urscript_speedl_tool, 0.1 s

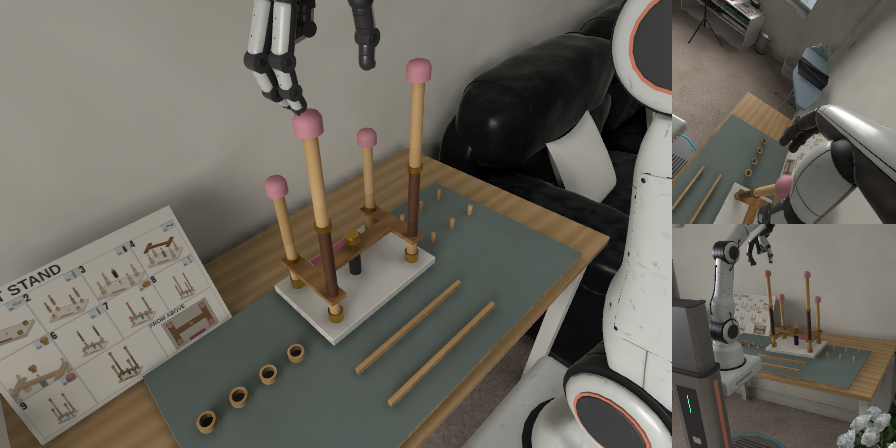R -25 192 515, 10 99 7, -79 12 -60, 99, tips 21 6 176, 34 127 178, 9 127 178, -14 57 93, -31 55 84. Base. Camera 781, -6 65 76, 100 9 0

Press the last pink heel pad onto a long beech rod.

speedl(in_tool([0.211, -0.028, 0.010, 0.00, 0.00, 0.00]), a=5)
rq_move(69)
set_thumb([0.000, 0.000, 0.000])
set_index([0.000, 0.000, 0.000])
set_middle([0.000, 0.000, 0.000])
set_ring([0.000, 0.000, 0.000])
set_little([0.000, 0.000, 0.000])
set_base([0.000, 0.000, 0.00])
